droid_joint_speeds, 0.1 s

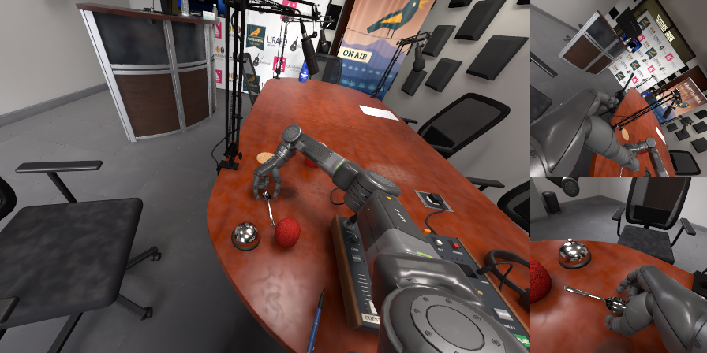R joints 77 58 -60 57 119 -97 -54, 498 -391 16, -45 20 -87, 45 89 -3, 29, tips 15 16 124, 15 77 126, 6 44 74, -10 40 66, -21 39 60. L joints 61 16 2 119 69 -83 85, 507 90 354, -3 -100 -4, -100 3 9, 96, tips 15 12 123, 21 -106 124, 4 -106 125, -13 -107 122, -28 -104 102. Torso joints 148. Camera 176 -57 482, 55 -54 -64, -61 -78 14

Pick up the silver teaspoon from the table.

[0.03, -0.05, -0.02, -0.10, -0.01, -0.09, -0.03, 0.70, -0.001, 0.019, 0.000, -0.002, -0.027, 0.003, 0.000, 0.000, 0.000, 0.000, 0.000, 0.000, 0.000, 0.000, 0.000, 0.00, 0.00, 0.00, 0.00, 0.00, 0.00, 0.00, 0.00, 0.000, 0.000, 0.000, 0.000, 0.000, 0.000, 0.000, 0.000, 0.000, 0.000, 0.000, 0.000, 0.000, 0.000, 0.000, 0.000]
